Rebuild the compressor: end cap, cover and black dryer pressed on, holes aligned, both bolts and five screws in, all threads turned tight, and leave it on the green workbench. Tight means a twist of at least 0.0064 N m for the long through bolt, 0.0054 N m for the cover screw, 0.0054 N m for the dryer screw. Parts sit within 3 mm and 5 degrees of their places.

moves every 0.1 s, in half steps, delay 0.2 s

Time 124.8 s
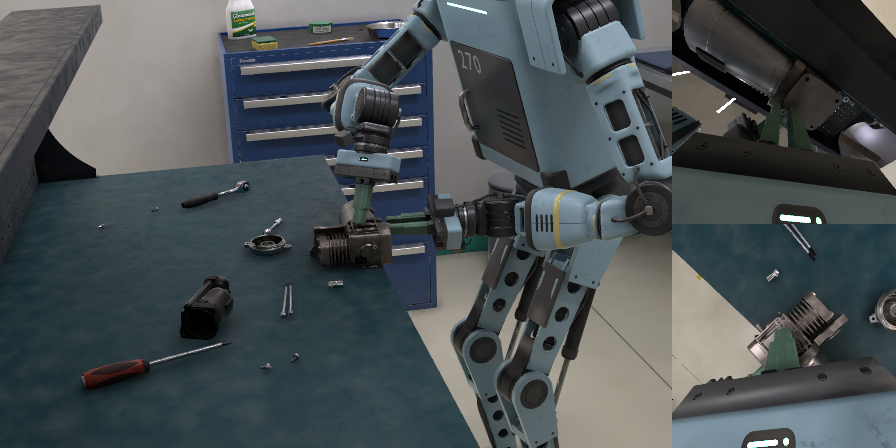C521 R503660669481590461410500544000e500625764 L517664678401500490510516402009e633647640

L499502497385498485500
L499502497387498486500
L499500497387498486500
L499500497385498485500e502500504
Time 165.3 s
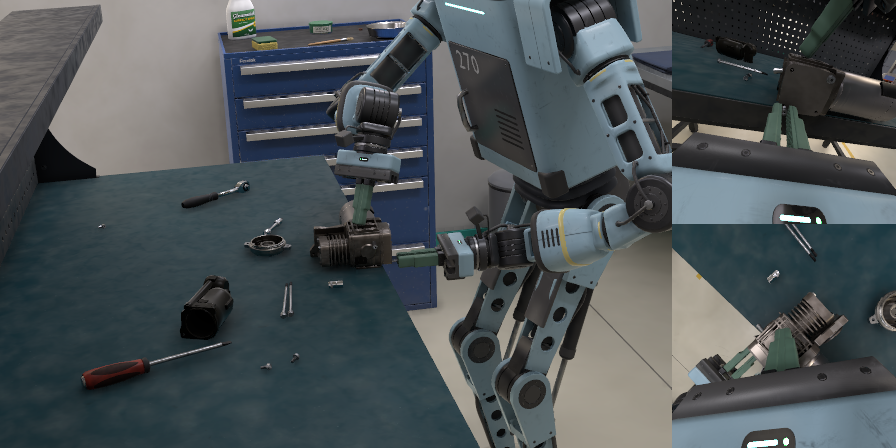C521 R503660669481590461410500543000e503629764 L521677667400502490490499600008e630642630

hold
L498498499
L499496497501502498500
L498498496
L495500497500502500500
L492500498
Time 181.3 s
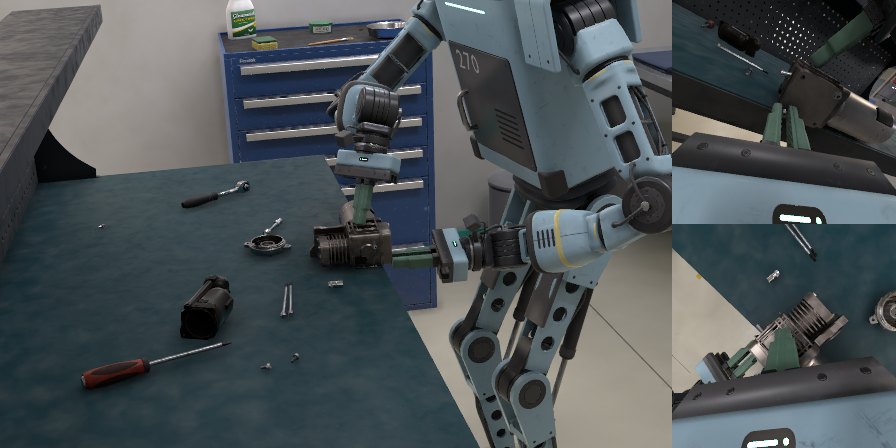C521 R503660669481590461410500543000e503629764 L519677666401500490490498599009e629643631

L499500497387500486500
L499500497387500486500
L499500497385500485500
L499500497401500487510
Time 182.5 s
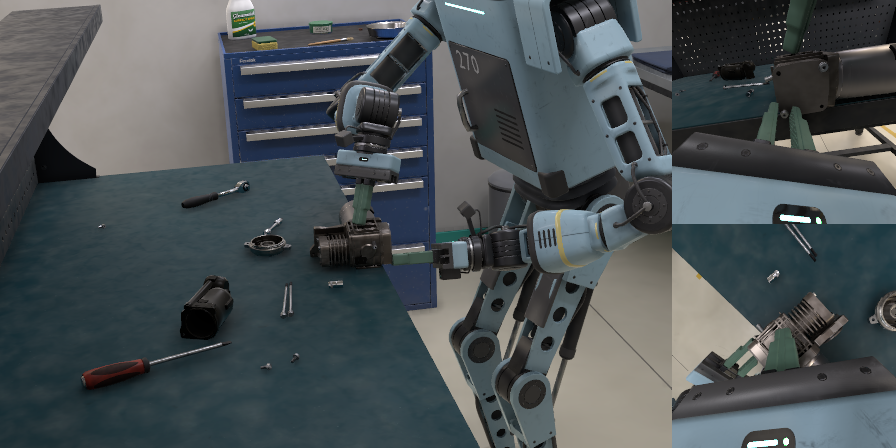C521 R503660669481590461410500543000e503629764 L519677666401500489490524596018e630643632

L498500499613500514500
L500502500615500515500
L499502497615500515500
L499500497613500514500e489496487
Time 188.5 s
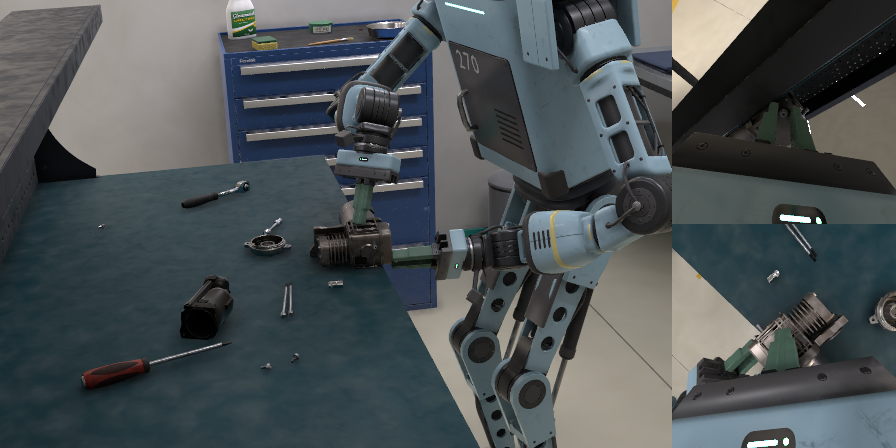C521 R503660669481590461410500543000e503629764 L519677666401500490508438422018e625642627

L500500500616500513500
L498500499607502512500
L498502499565500508500
L498502499522500502500
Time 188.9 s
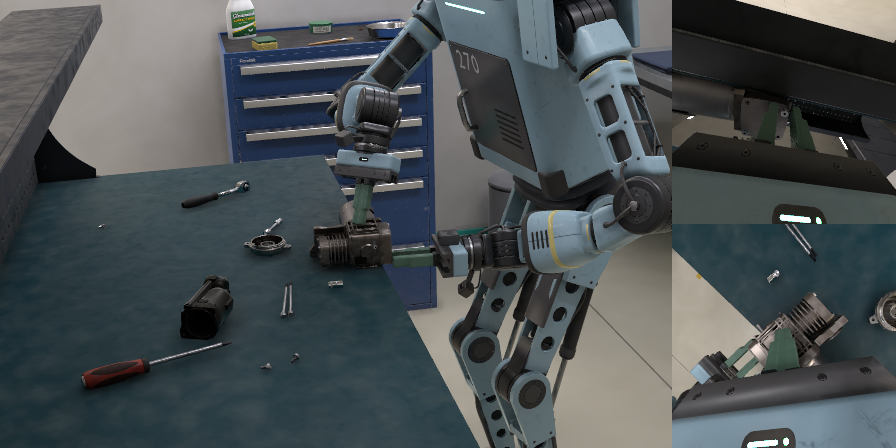C521 R503660669481590461410500543000e503629764 L519677666400500490510519402018e624641626

hold
hold
L501502498452500495482
L501502498402500488500e500502500
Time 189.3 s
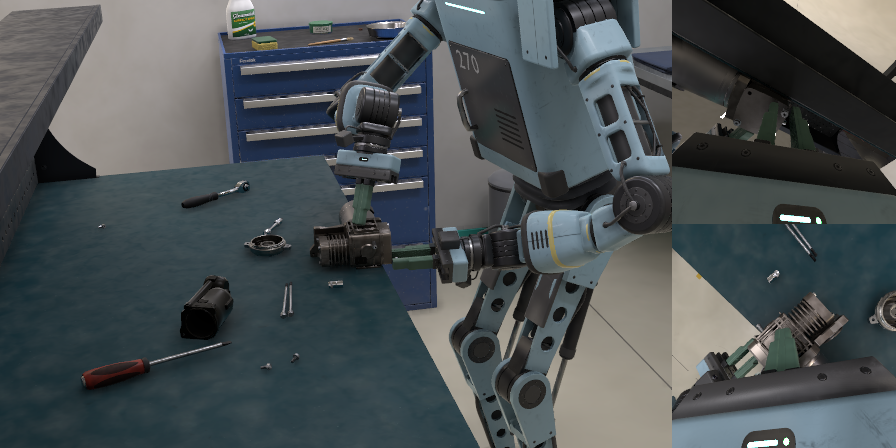C521 R503660669481590461410500543000e503629764 L519677666401500490510529405018e624641626

L498502499387500486500
L498502499387500486500
L498502499387498486500
L498502499385498485500
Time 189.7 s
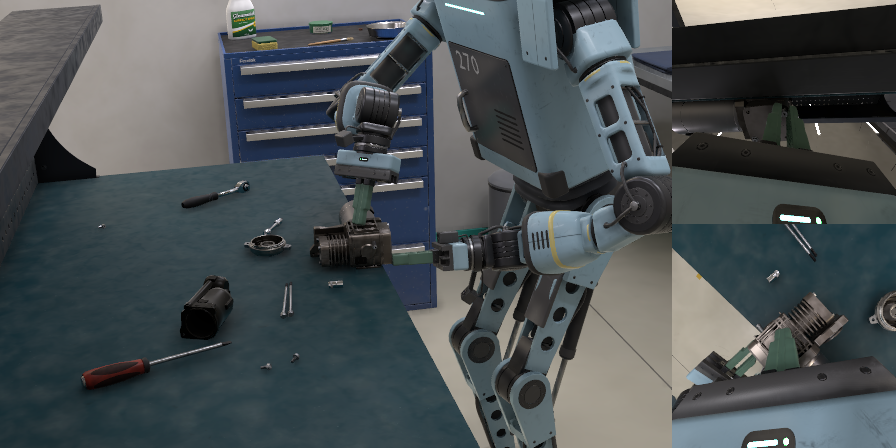C521 R503660669481590461410500543000e503629764 L519677666400500490509451413009e625642626

L499502497385500485500
L499502497387500486500
L499502497387498486500e502500504
L499500497385498485500
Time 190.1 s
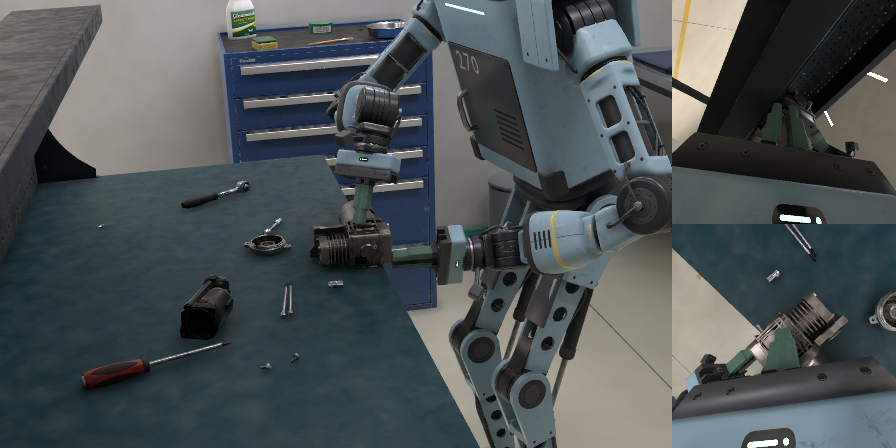C521 R503660669481590461410500543000e503629764 L519677666400500490502402481009e626642628

L499500497385500485500
L499500497386500488500
L499500497386498488500
L499500497387498486500
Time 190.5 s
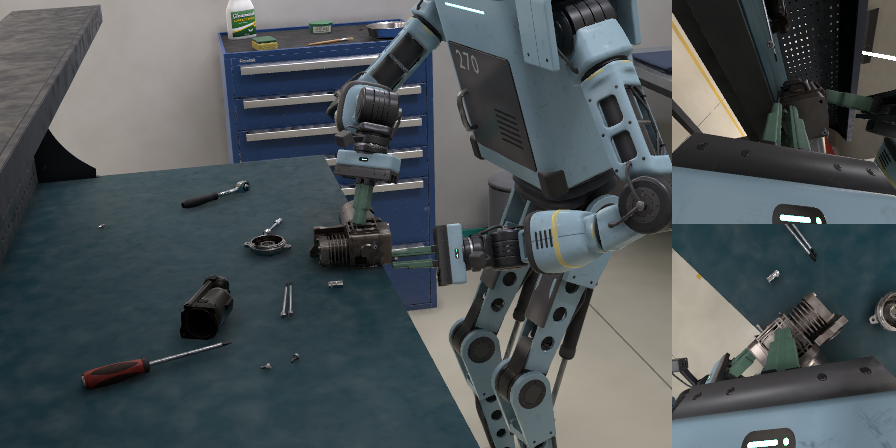C521 R503660669481590461410500543000e503629764 L519677666400500490494423563009e627642629

L499500497387500486500
L499500497387500486500
L499500497386500488500
L498500499384500487500e507502509
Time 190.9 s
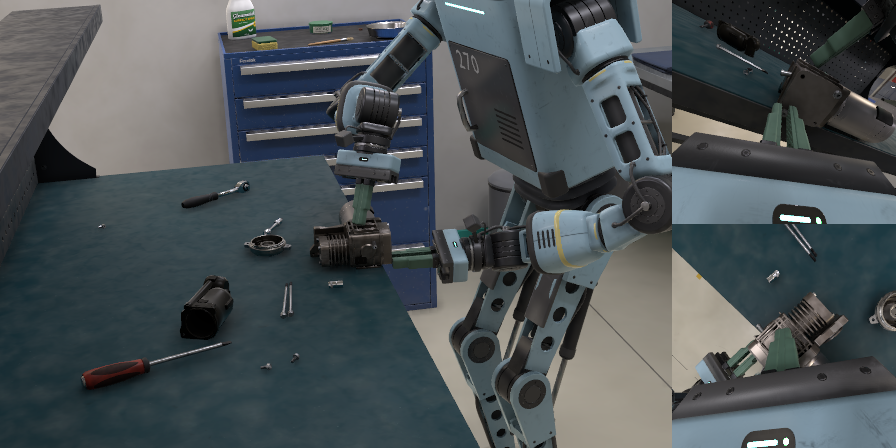C521 R503660669481590461410500543000e503629764 L519677666401500490490498599009e629643632

L500500500385498485500
L500500500387500486500
L500500500387500486500
L500500500402500488510
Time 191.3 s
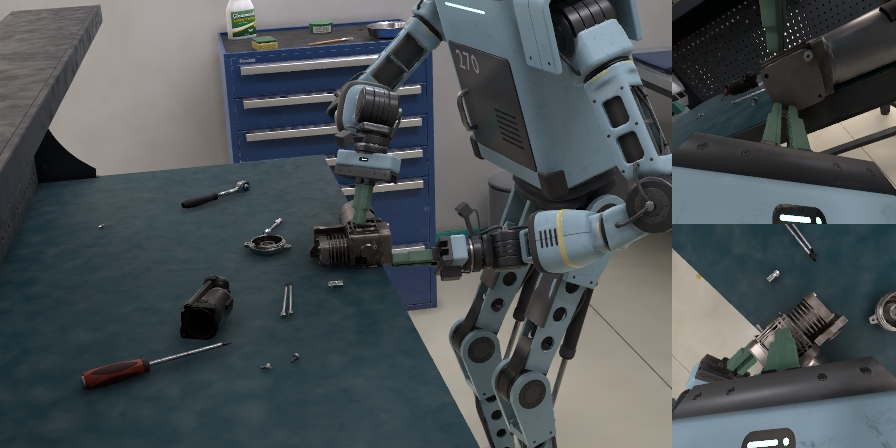C521 R503660669481590461410500543000e503628764 L519677666401499490493576565009e631644634

L500502500483500497509
L499502497568500508500
L498500499607500512500
L498500499615500515500
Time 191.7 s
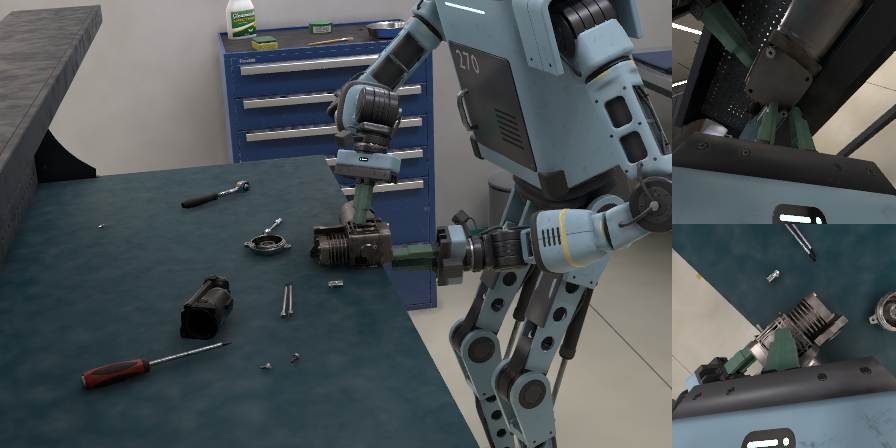C521 R503660669481590461410500543000e503628764 L519677666401500490494585552018e632644635

L498502499615500515500e485496479
L498502499613500514500
L498500499613502514500
L498500499615500515500
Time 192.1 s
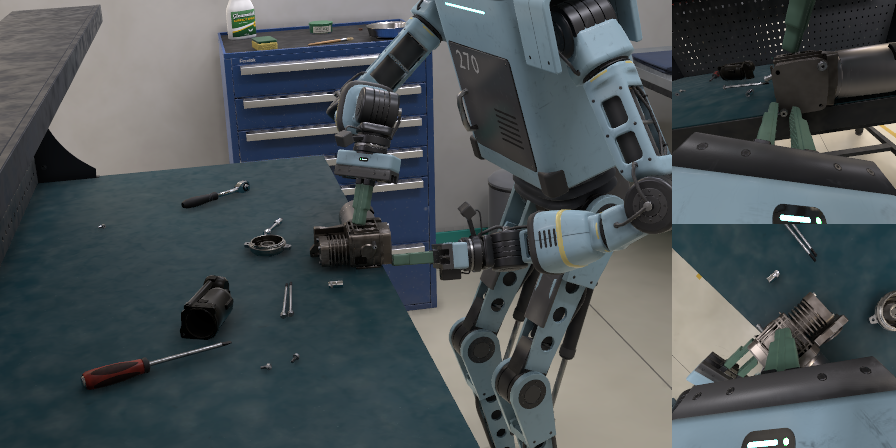C521 R503660669481590461410500543000e503629764 L519677666401500490490514598018e629643632

L498500499615500515500
L500502500613500514500
L499502497613500514500
L498500499615500515500
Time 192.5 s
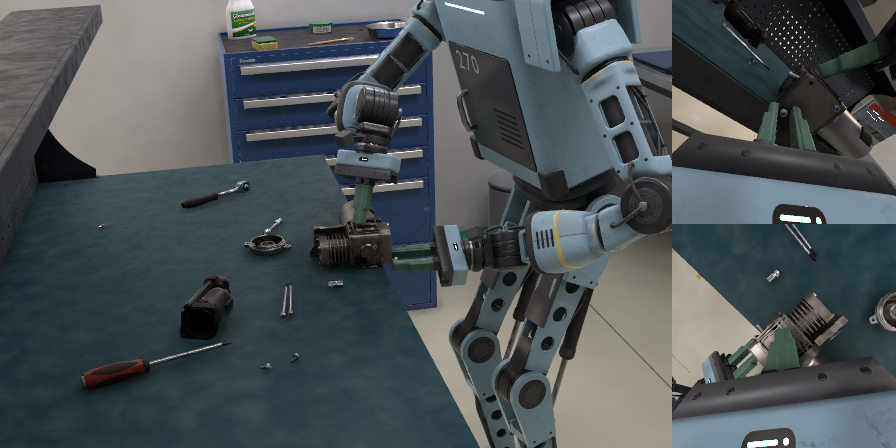C521 R503660669481590461410500543000e503629764 L519677666401499490492442581018e628643630

L498500499615502515500
L498500499613502514500e489496487
L498502499613500514500
L498502499615500515500
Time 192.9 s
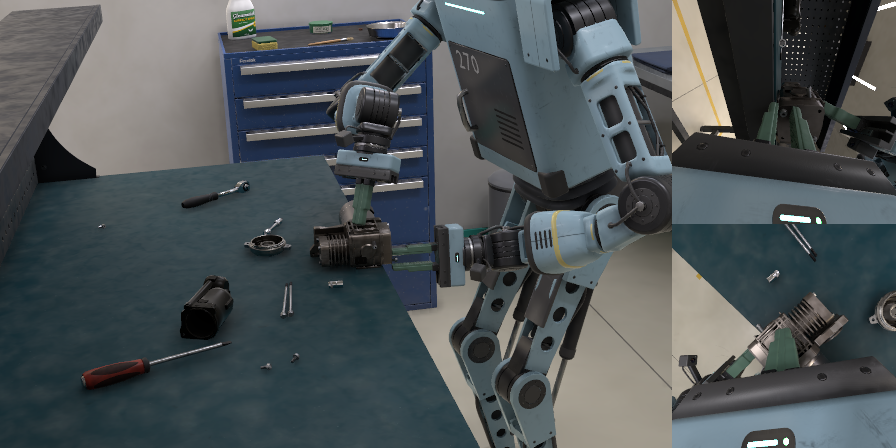C521 R503660669481590461410500543000e503629764 L519677666400499490500400508018e627642629

L498502499615502515500
L499500497613502514500
L499500497614500512500
L498500499614500512500
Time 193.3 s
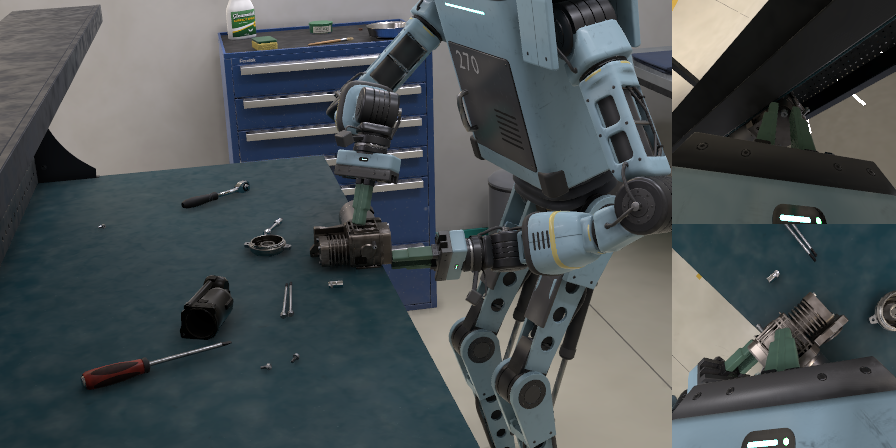C521 R503660669481590461410500543000e503629764 L519677666400499490508438422018e625642627

L498502499615500515500e491498492
L498502499606500514500
L500502500565502508500
L500500500524500503500
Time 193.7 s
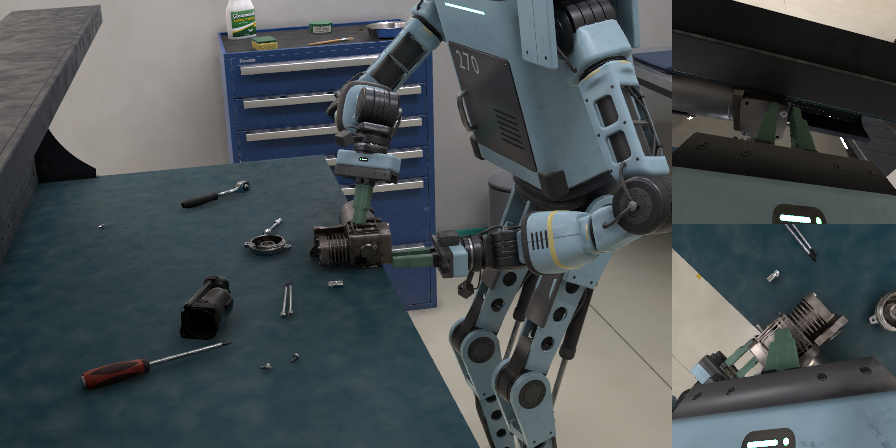C521 R503660669481590461410500543000e503629764 L519677666401499490510518402018e623641626

L498500499504500500500
hold
L498502499491500499482
L498502499450500494500
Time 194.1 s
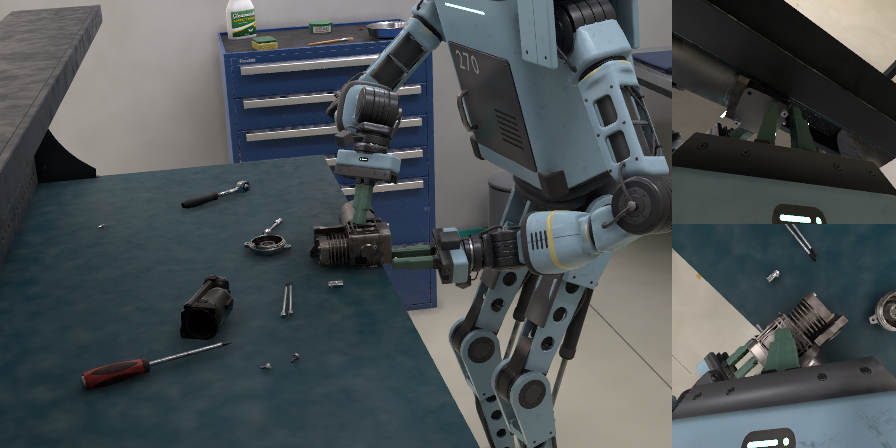C521 R503660669481590461410500543000e503629764 L519677666401499490510529405018e623641626

L499500497408500487500
L498500499390500485500
L499500497387500486500
L499500497387498486500
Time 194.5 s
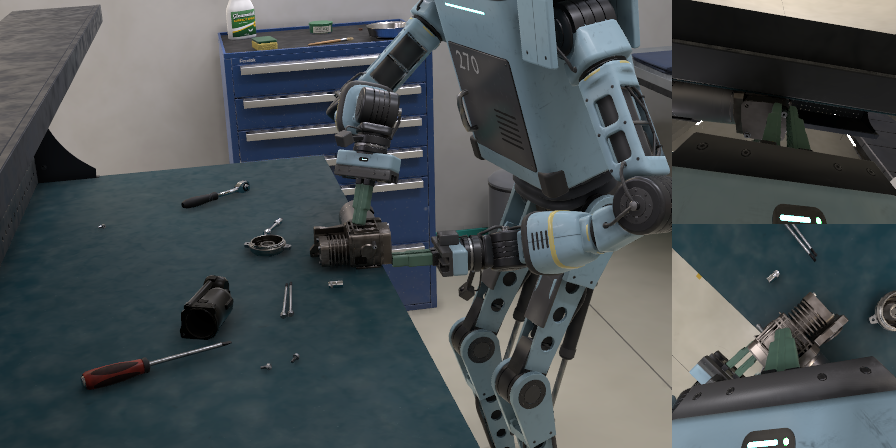C521 R503660669481590461410500543000e503629764 L519677666400500490509471405009e624641626

L499500497387498486500e501500503
L499500497385500485500
L499500497384500487500
L499500497386498488500
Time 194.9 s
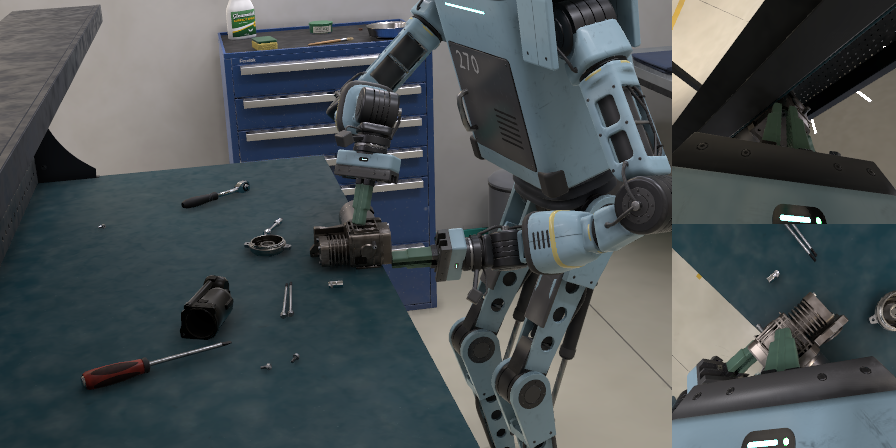C521 R503660669481590461410500543000e503628764 L519677666400500491503408461009e625641627

L499500497387498486500
L499500497387500486500
L499500497386500488500
L499500497384500487500
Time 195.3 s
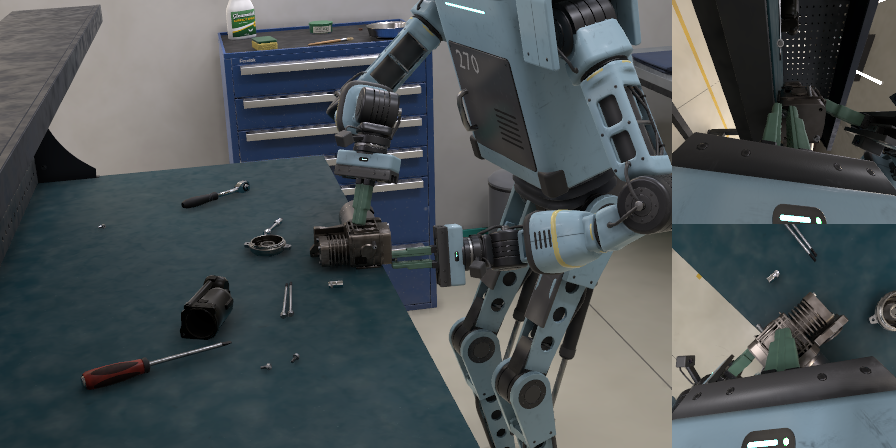C521 R503660669481590461410500543000e503628764 L519677666400500490496411545009e627642629

L499500497385500485500e504502505
L499500497387500486500
L499500497386500488500
L501500498384500487500
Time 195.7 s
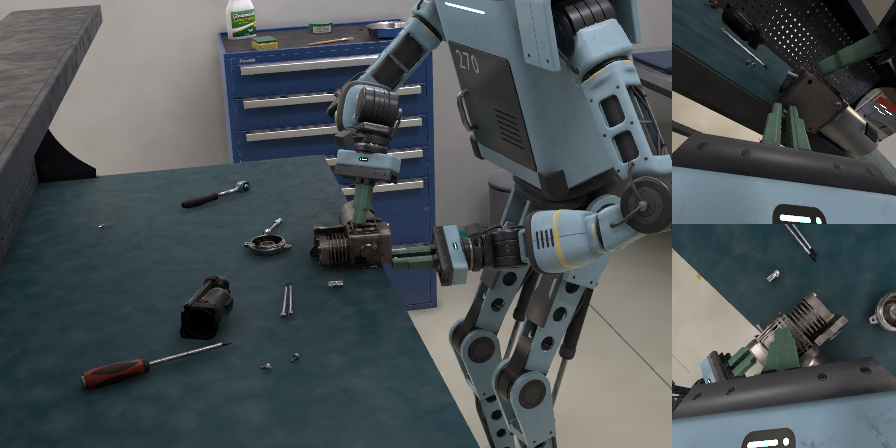C521 R503660669481590461410500543000e503629764 L519677666401500490490477597009e628643630

L501500498385500485500
L501500498387500486500
L501500498387500486500
L501500498385500485500e508502507
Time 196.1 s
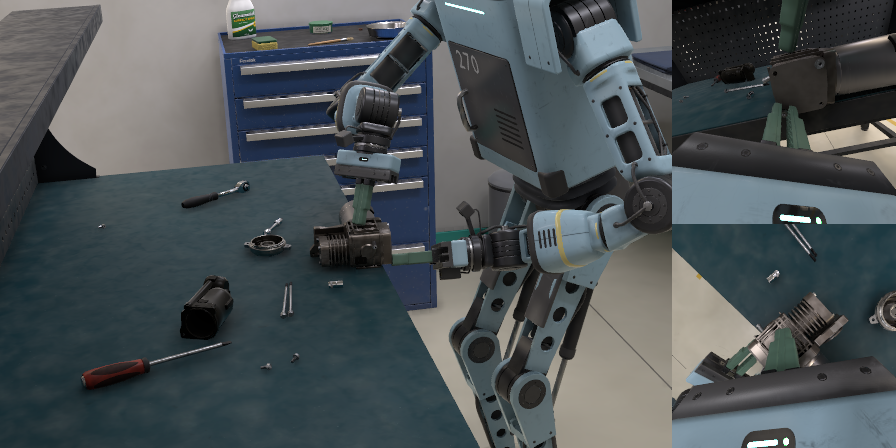C521 R503660669481590461410500543000e503629764 L519677666401500490492560580009e630643633

L501500498401500487510
L501500498482500499509
L500502500569502509500
L498502499607502512500
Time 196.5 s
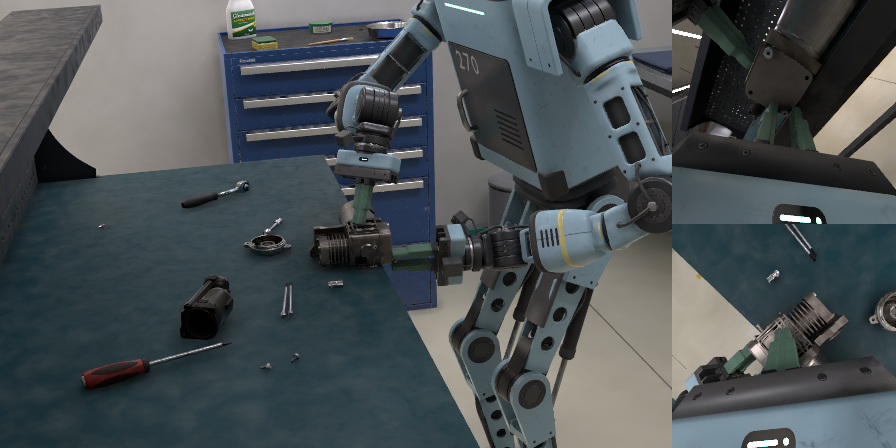C521 R503660669481590461410500543000e503629763 L519677666401499490496593536018e632644634

L498502499613500514500
L498502499613500514500
L498502499613500514500
L498500499615500515500
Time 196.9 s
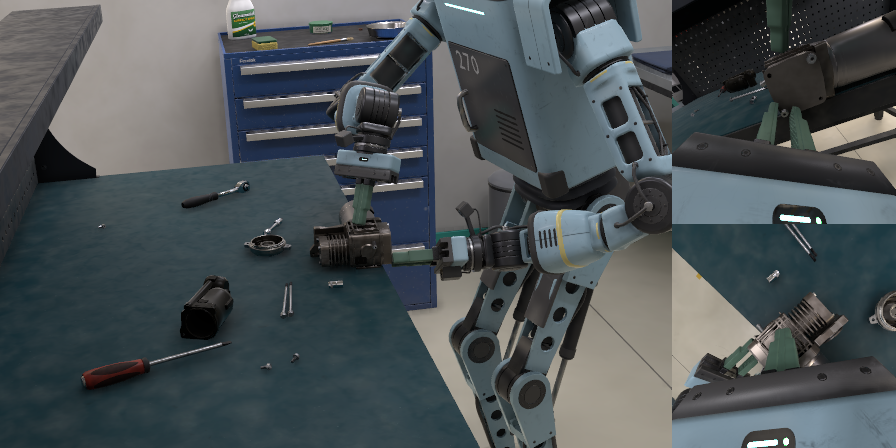C521 R503660669481590461410500543000e503629764 L519677666401500490491546589018e630643632

L498500499615500515500
L498502499613500514500
L498502499614500512500
L498500499615500515500e489494487
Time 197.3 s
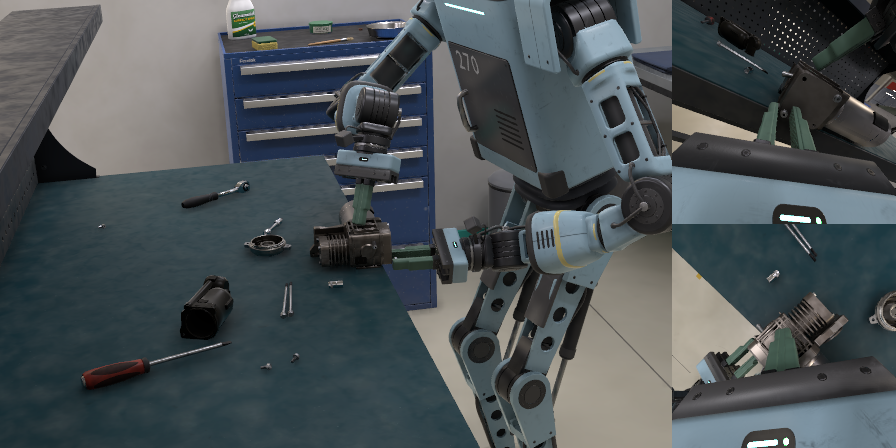C521 R503660669481590461410500543000e503629764 L519677666401499490491461592018e628643630

L498500499615500515500
L498502499613502514500
L500502500613500514500
L499500497615500515500
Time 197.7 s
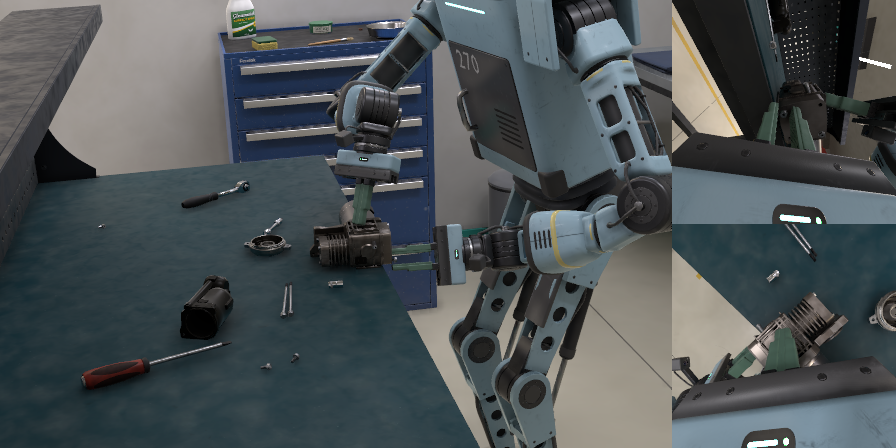C521 R503660669481590461410500543000e503628764 L519677666400500490499402519018e626642628

L498500499615500515500
L498500499613502514500
L500500500614502512500
L498502499614500512500e492498490
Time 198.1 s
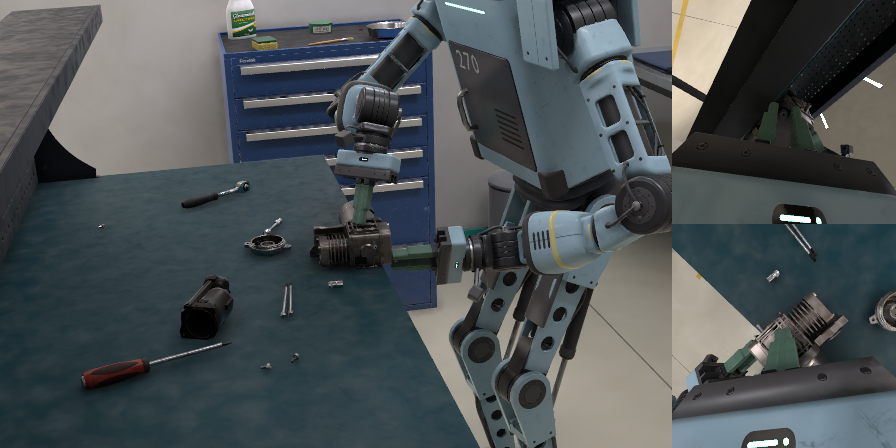C521 R503660669481590461410500543000e503628764 L519677666401499490507422437018e625642627

L498502499615500515500
L498500499615500515500
L498500499607500512500
L498502499565500508500
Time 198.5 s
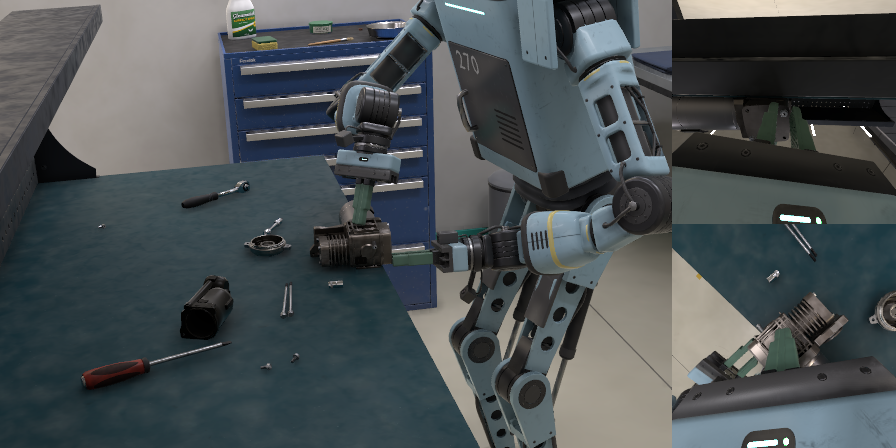C521 R503660669481590461410500543000e503629764 L519677666401500490510499401018e624641626

L499502497521500503500
hold
hold
L500502500453500493482
